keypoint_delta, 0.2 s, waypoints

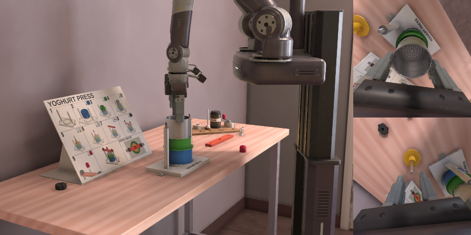R -2 319 1827, 0 100 0, 60 0 -80, 34. L 4 321 1616, 0 100 0, 12 0 -99, 83. Base. Camera 506, 0 20 98, 100 0 0

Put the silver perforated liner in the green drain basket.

R500519501 L501522499499499511502499491 B500500500
